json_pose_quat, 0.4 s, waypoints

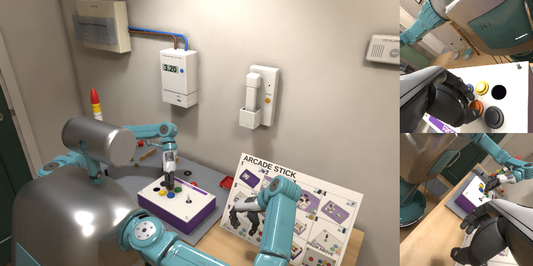R 381 -391 144, 0 0 -100, 6 100 0, 38, tips 16 20 124, 24 73 125, 7 73 125. L 454 -4 103, 0 0 -100, 68 74 0, 15, tips 15 -32 124, 24 -62 125, 6 -63 125. Base. Camera -244 -684 842, 71 53 -46, 59 -81 -1
{"right": {"position": [0.381, -0.391, 0.144], "rotation": [0.002, -0.032, -0.999, -0.002], "gripper": 0.038, "thumb": [0.016, 0.020, 0.124], "index": [0.024, 0.073, 0.125], "middle": [0.007, 0.073, 0.125]}, "left": {"position": [0.454, -0.004, 0.103], "rotation": [0.002, 0.363, 0.932, 0.001], "gripper": 0.015, "thumb": [0.015, -0.032, 0.124], "index": [0.024, -0.062, 0.125], "middle": [0.006, -0.063, 0.125]}, "base": [0.000, 0.000, 0.000]}

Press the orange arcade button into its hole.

{"right": {"gripper": 0.037, "thumb": [0.016, 0.021, 0.124], "index": [0.024, 0.072, 0.125]}, "left": {"position": [0.454, -0.004, 0.097], "gripper": 0.013, "thumb": [0.015, -0.033, 0.124], "index": [0.024, -0.061, 0.125], "middle": [0.006, -0.061, 0.125]}}
